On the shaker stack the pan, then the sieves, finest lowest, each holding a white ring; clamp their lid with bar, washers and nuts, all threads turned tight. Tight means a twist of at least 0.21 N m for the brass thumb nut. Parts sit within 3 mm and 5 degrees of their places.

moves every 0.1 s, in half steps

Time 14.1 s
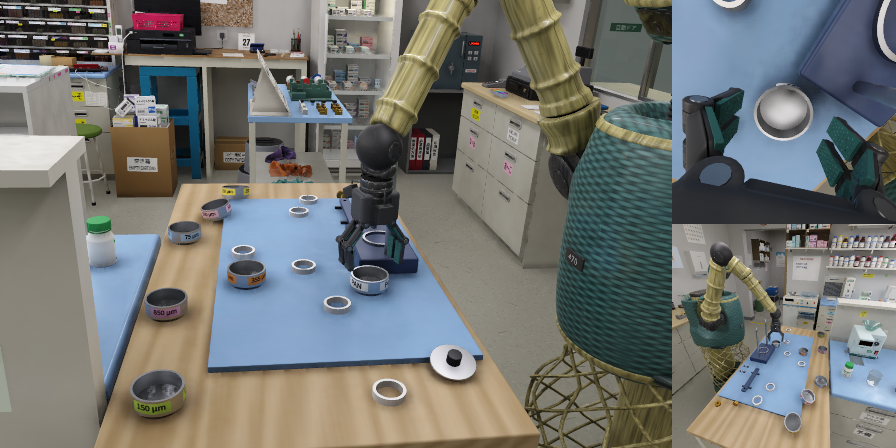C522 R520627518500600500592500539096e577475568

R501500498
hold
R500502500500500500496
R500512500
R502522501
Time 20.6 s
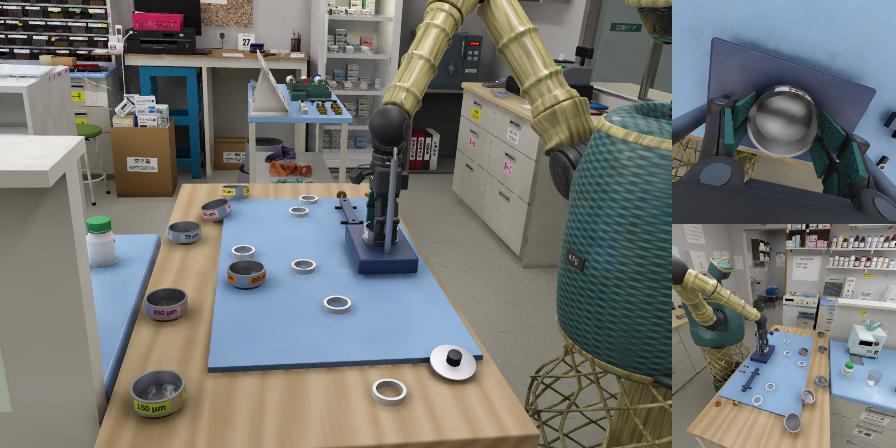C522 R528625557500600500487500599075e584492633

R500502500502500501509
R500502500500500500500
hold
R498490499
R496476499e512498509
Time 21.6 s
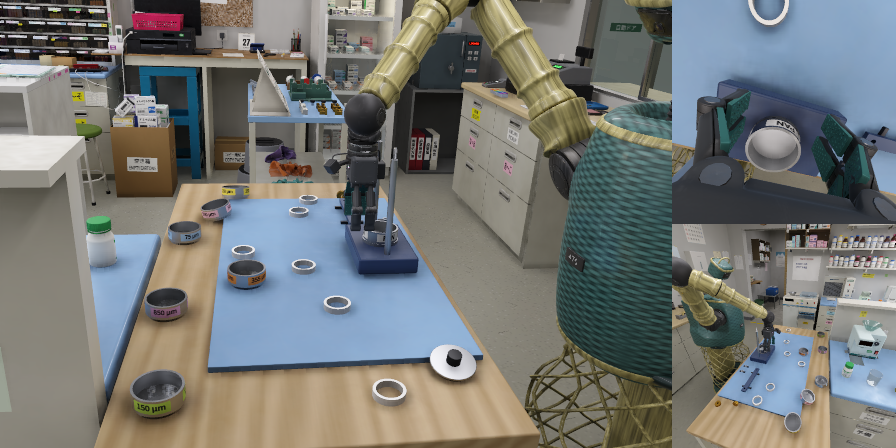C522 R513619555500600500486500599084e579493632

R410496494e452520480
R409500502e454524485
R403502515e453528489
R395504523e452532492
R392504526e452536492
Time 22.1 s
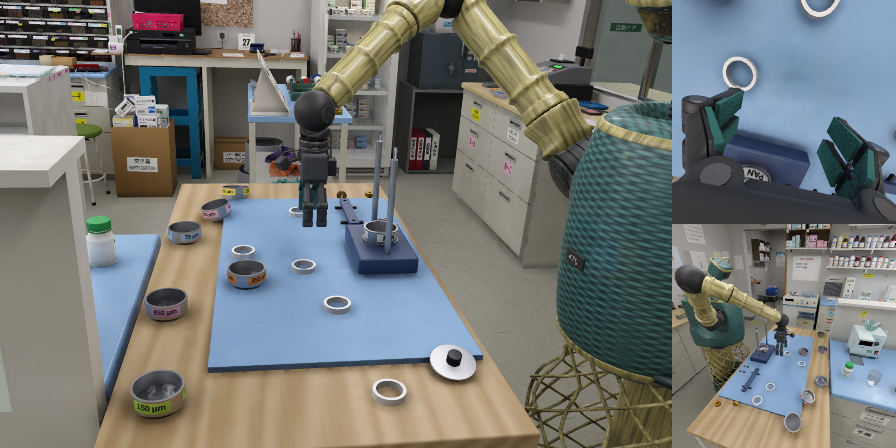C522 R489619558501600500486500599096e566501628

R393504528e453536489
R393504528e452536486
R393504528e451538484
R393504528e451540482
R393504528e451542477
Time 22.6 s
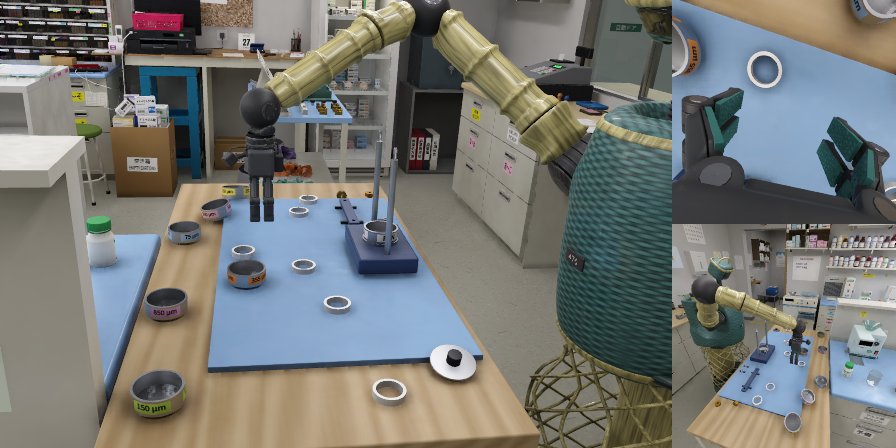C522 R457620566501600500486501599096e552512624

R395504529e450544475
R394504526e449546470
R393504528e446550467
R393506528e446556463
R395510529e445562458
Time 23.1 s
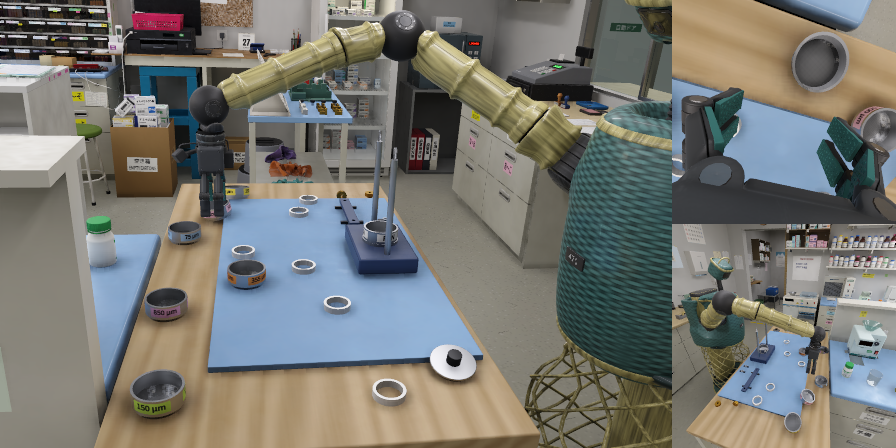C522 R429622574501600500486501599096e537525615

R405518526e448564457
R419524521e453562461
R443528515
R467528507
R487520501
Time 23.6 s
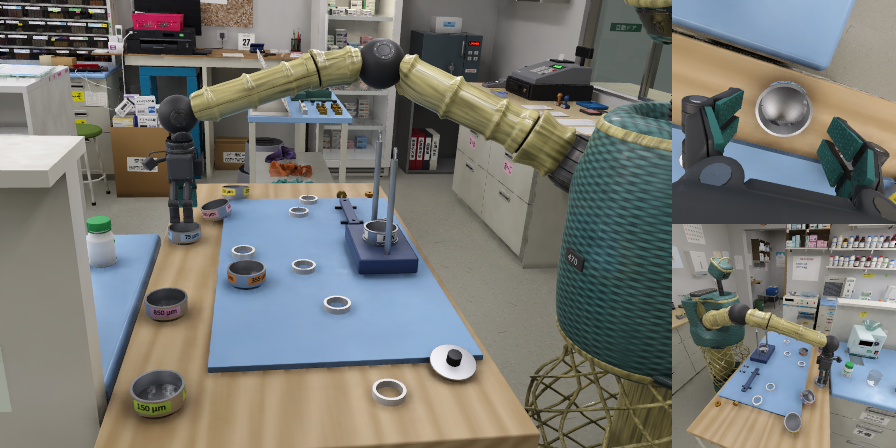C522 R413629578501600500486500599096e526541606

hold
hold
hold
R500500500
R500506500502500501496
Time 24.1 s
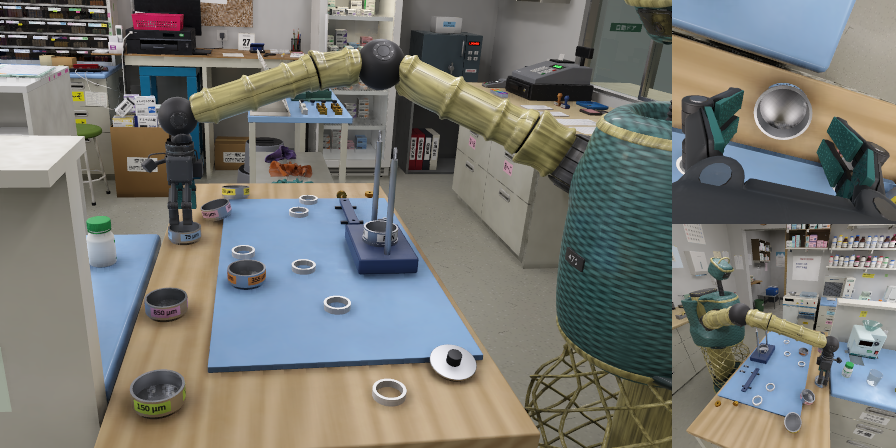C522 R412629578500600500486500599096e526541606

R501518498
R501528496
R503532499
R503530499
R501522498
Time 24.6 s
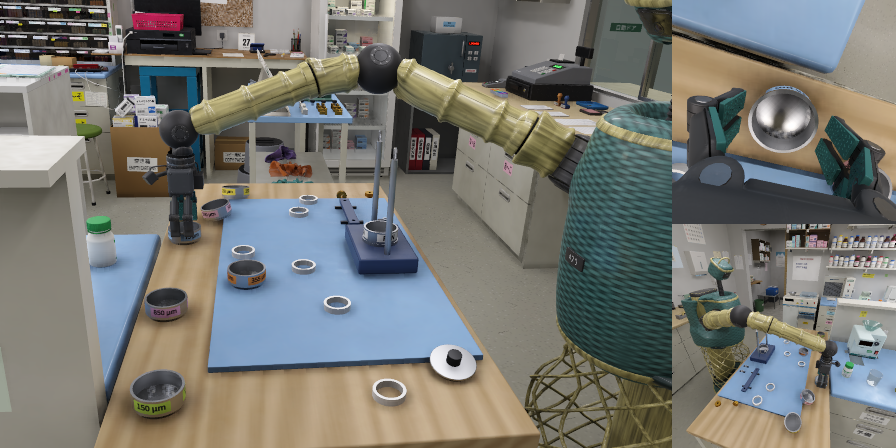C522 R413636578500600501486499599092e525543605

R501512498
hold
hold
R500498500500500500475
hold
hold
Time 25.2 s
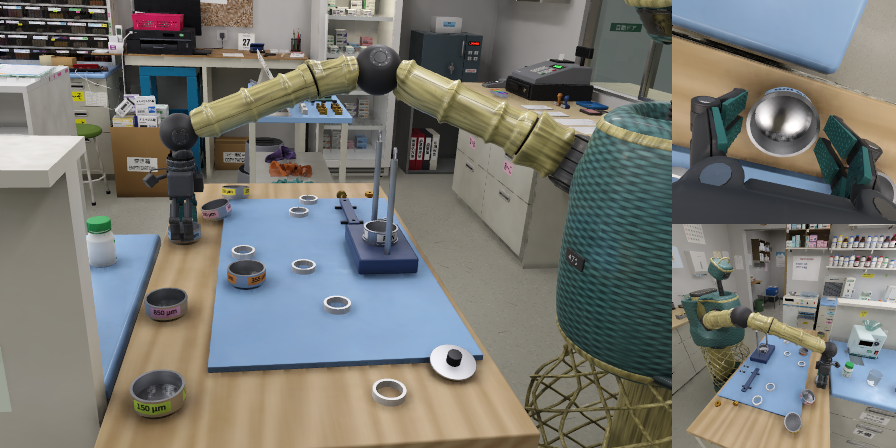C522 R412638578500600501486499599082e524544605

hold
hold
hold
R503496499
R505484498500500500490
R511466498
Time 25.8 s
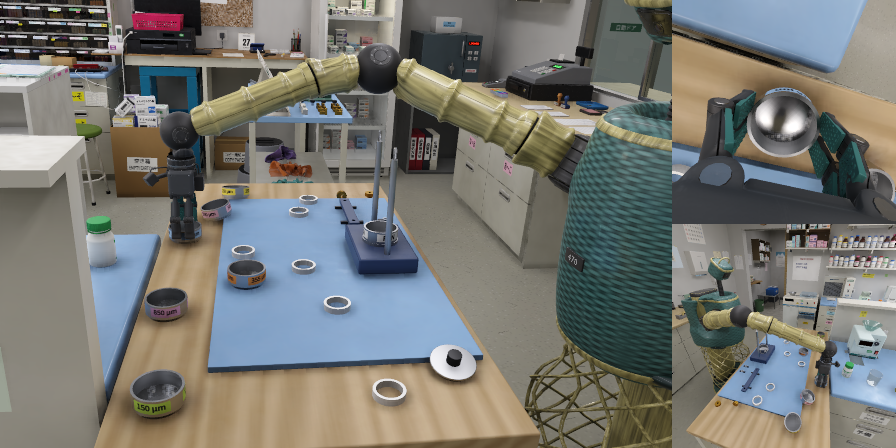C522 R413636578500600501486499599074e525543605

R531450492e525460524
R554446486
R576452479
R593462475
R600472473e558436543
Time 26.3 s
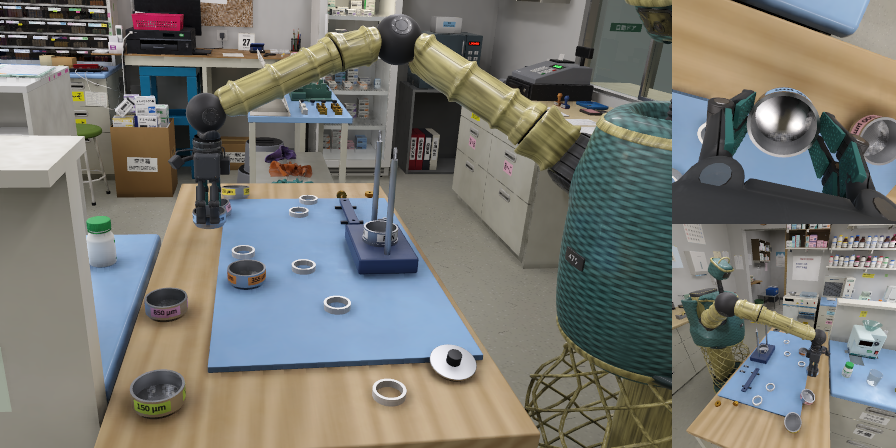C522 R431625573499600501486499599074e535527614

R603476475e557444543
R603482475
R604480473
R604480473
R603480475e555458529
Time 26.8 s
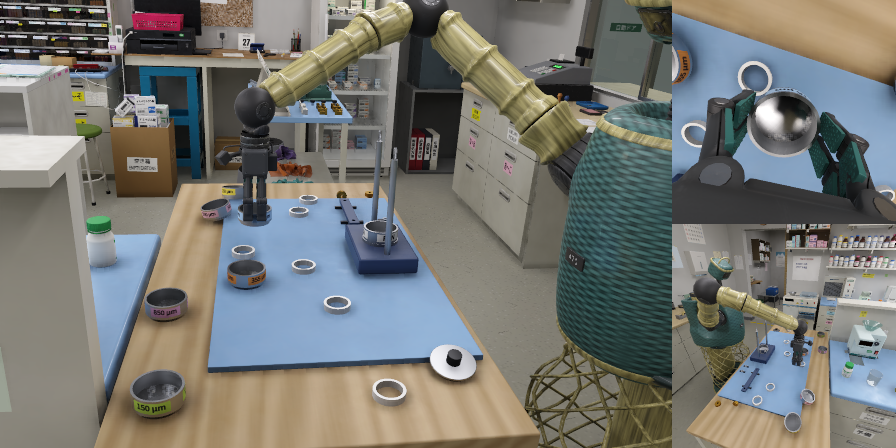C522 R459620567499600501486499599074e551512623

R603482475e555462529
R603484475e555462525
R602482474e553460518
R604480473e554462516
R603482475e554464516
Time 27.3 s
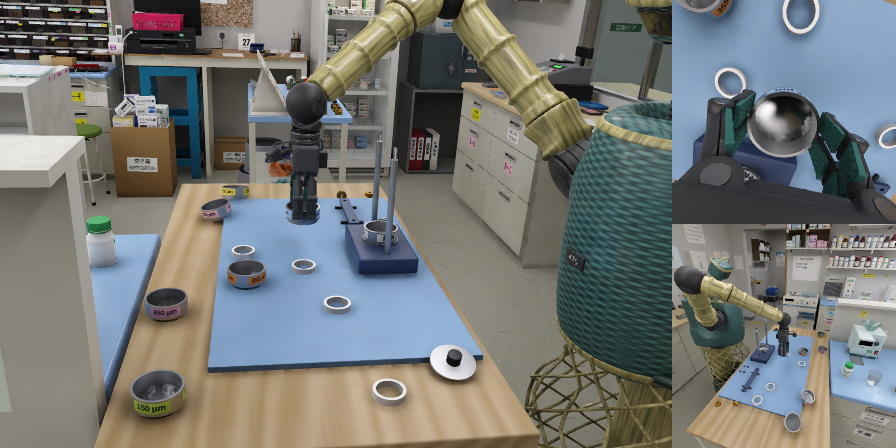C522 R487615560499600501486499599074e566501629

R603484477e554468516
R602484479e554470516
R601486480e556472517
R590488487e550478515
R575492494e542484514
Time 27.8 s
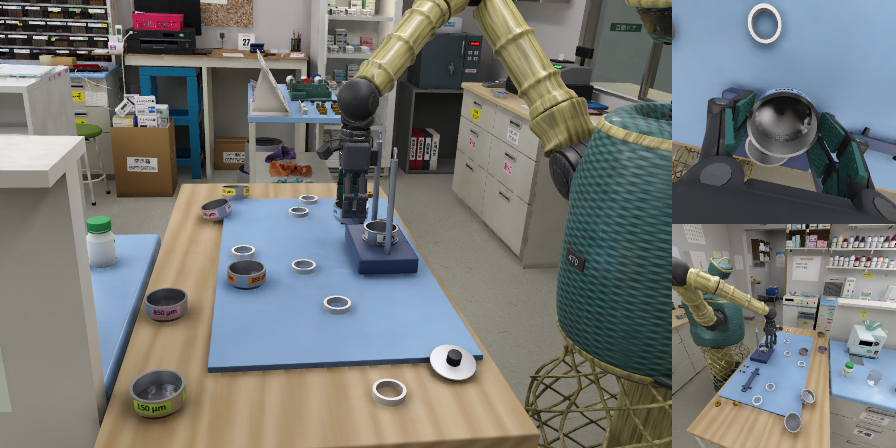C522 R512612556499600500486499599074e581493633

R554496499e529490513
R536500501
R517500500
hold
hold
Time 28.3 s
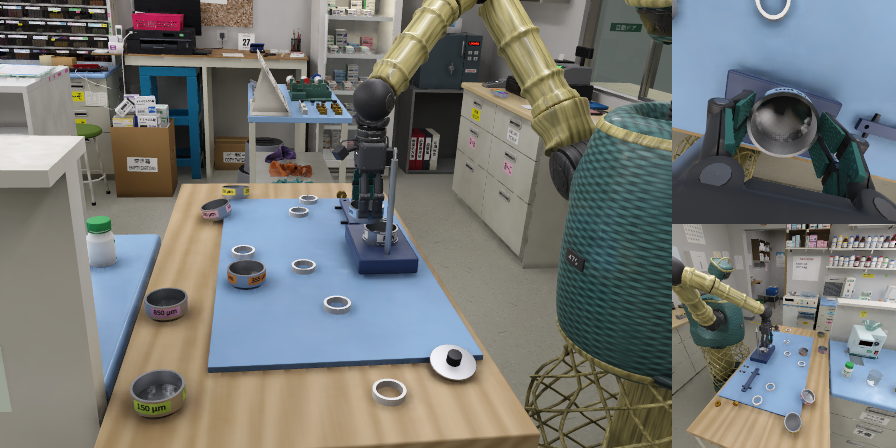C522 R519612556500600500486500599074e585492635

R521500501499500504500
R541502505499500508500
R545508506498500510500
R535516503499500508500e522494508
R517520500
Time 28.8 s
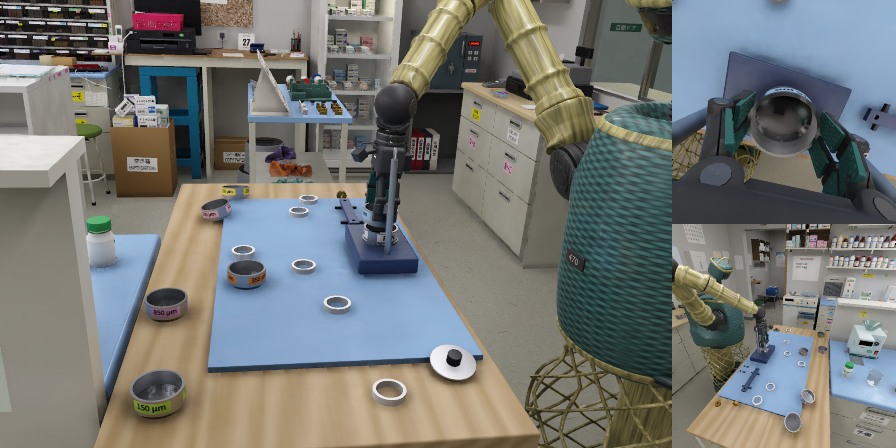C522 R527614557493600499486500599074e592489637

R506518502499500502500
R504510501
R506502500
R504500500
R503504499
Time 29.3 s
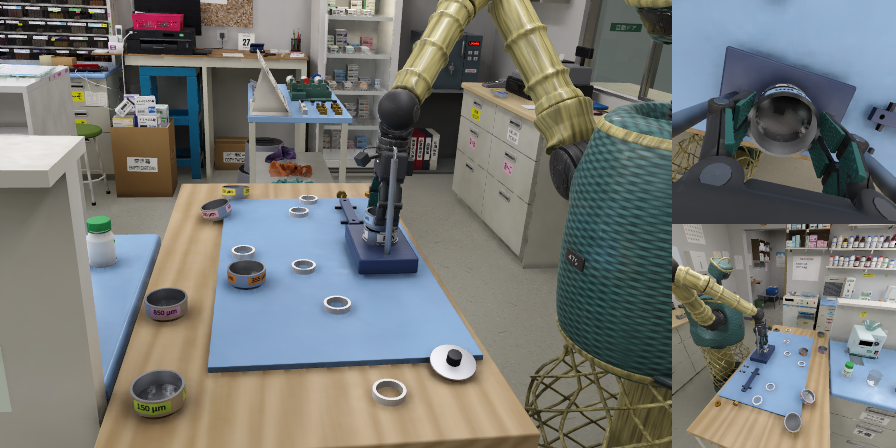C522 R528616558493600499487500599074e592489637

R501506498502500494500
R496506499502500490500
R494506500502500490500
R496506500500500494500
hold
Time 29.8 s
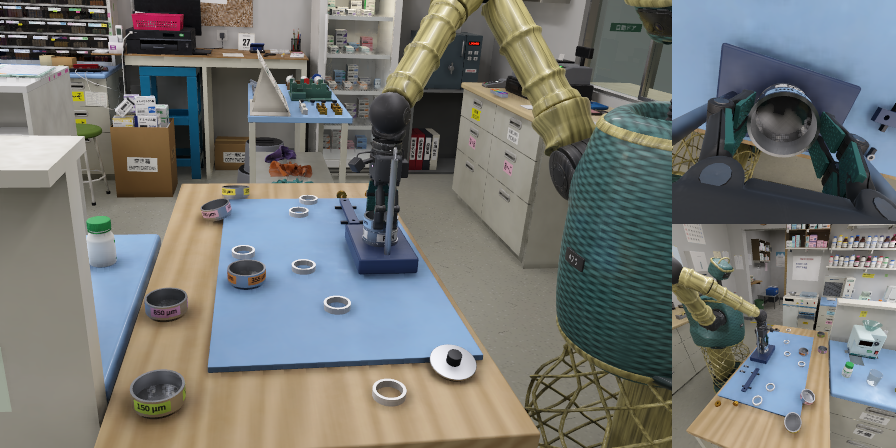C522 R528618558499600500486500599074e588491636

hold
R499500497500500500510
hold
hold
hold
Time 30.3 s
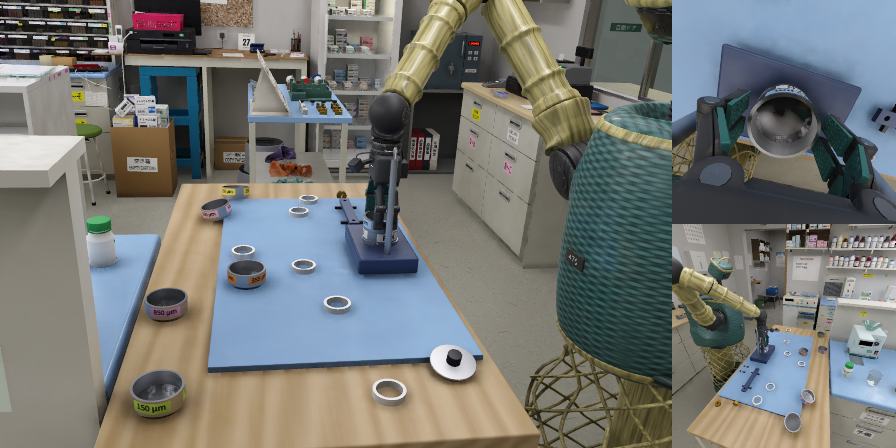C522 R527618557499600500486500599085e587491636

R502496501
R500484500
R493472497e510500508
R474472495e495504502
R452478492e478506492
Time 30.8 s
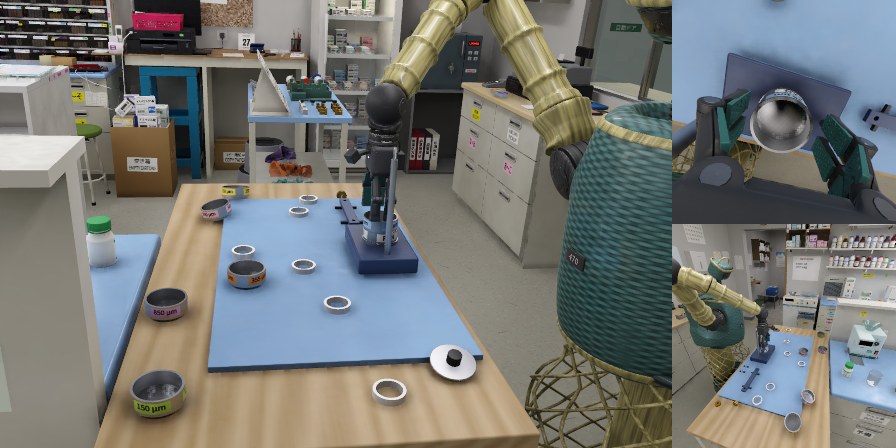C522 R524613557499600500486500599085e588491637

R431488491e463508480
R421492489501500498461e454512474
R430496488e453512476
R445498486501500498500e460510476
R466502470501500496500e461504468
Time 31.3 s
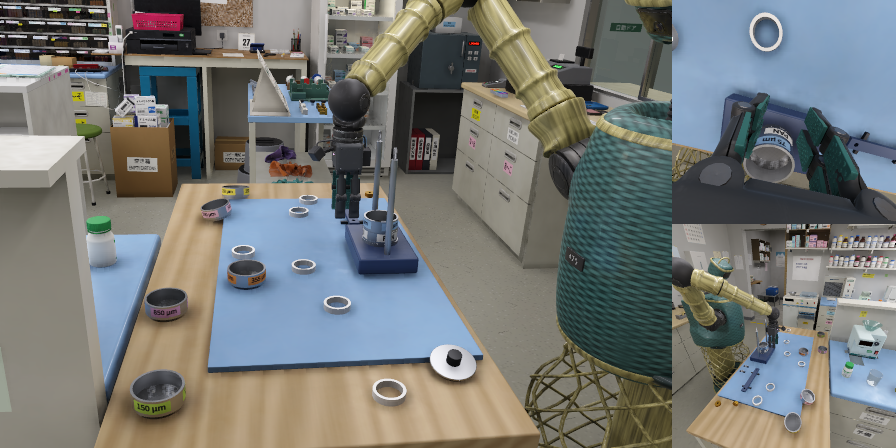C522 R506612554502600501487500599045e577494631

R481504448500500494500
R497506424502500490500
R507508407502500488500e447498425
R515510397501500485500e446504422
R519510394500500483500e445508419
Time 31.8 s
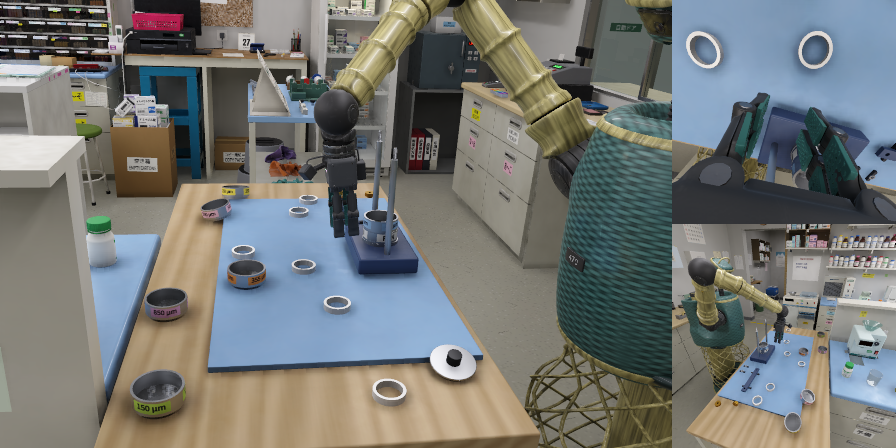C522 R507614531513599502486499599046e564494613

R521510393500500483500e446510418
R522510391502500484500e448514416
R524510391503500482500e449520415
R521510393501502481500e452524418
R521510393501502481500e454528419
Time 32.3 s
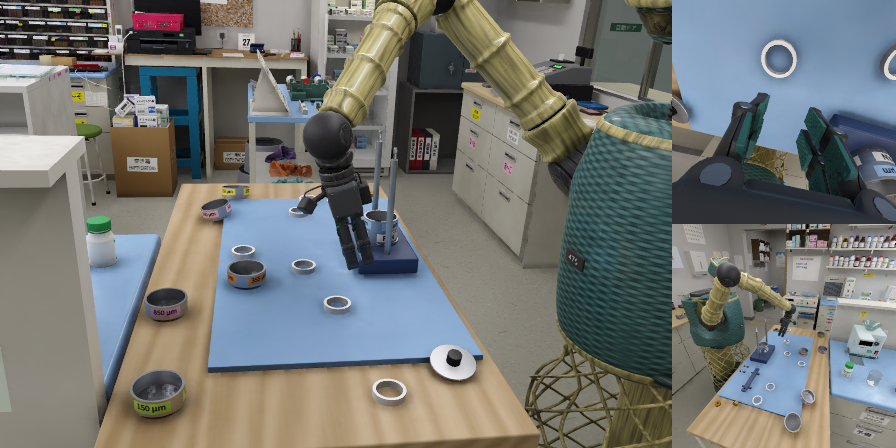C522 R512617502529596505487499599046e550498589

R522510395501500481500e454532417
R521510393501500481500e457534415
R521510393501500481500e461538415
R521510393501500481500e463542416
R521510393500500483500e468544415
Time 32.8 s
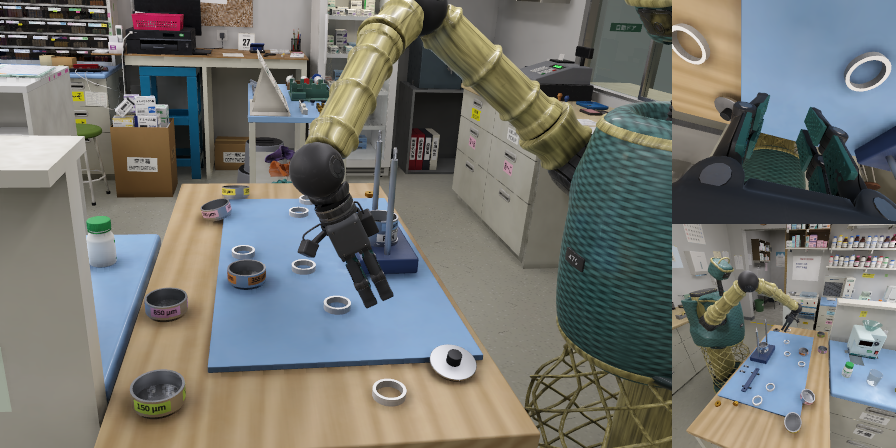C522 R518619473545589507486500599046e539507565

R520510394502502484500e472546415
R522512395502502484500e475550414
R520514394502500484500e477552412
R519518398501500485500e480554416
R518526413500500487500
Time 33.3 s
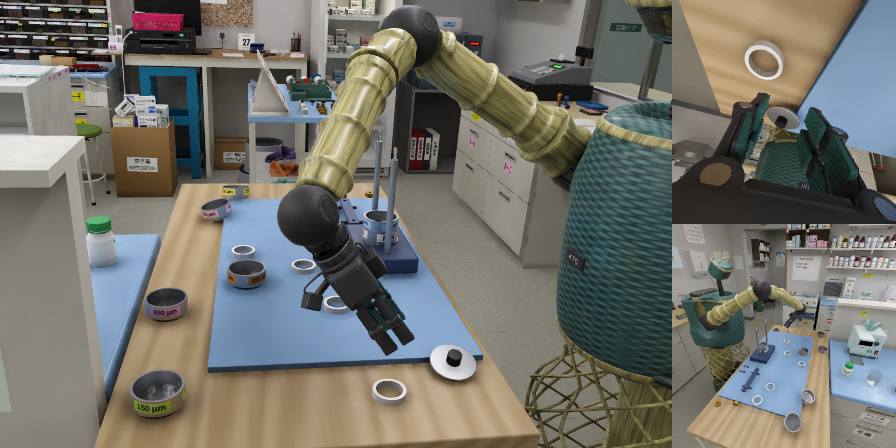C522 R524623445558581509486499599046e533521541

R515532433499500491500
R508532460498502495500
R503526482499502497500
R500516494
hold
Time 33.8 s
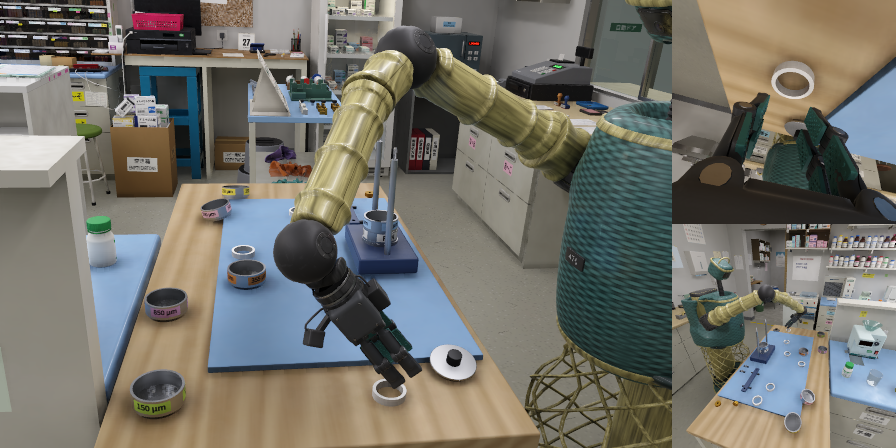C522 R525630437561579508487500599046e531529531

hold
hold
hold
hold
R500508500500500500462
R500516500
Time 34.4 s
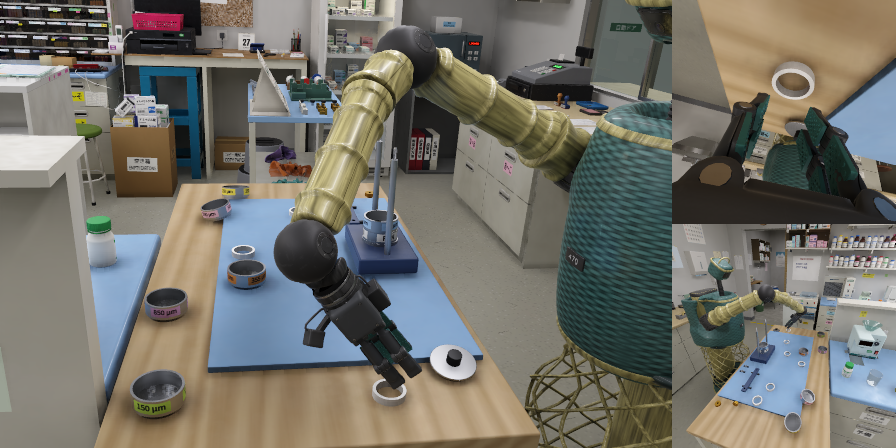C522 R525630437561579508487500599044e531529531

R500522500
R500524500
R500524500
R500522500
R501516498
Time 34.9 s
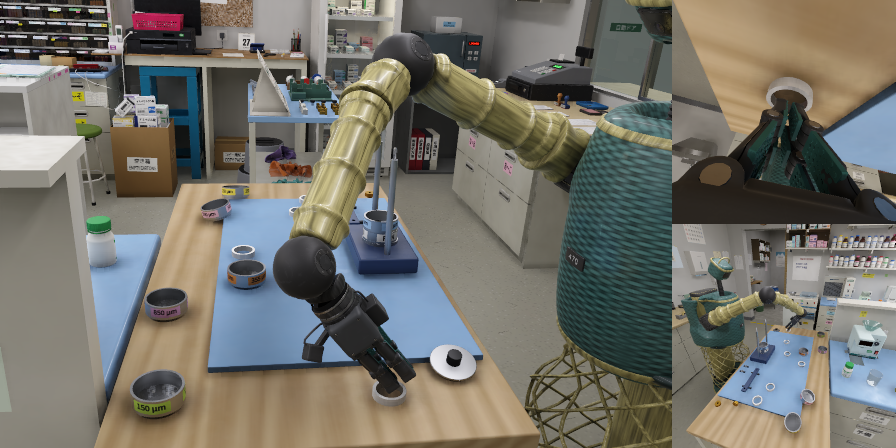C522 R525636437561579508487500599005e529533530

R501510498
R500506500
R499502502499500502512
hold
hold
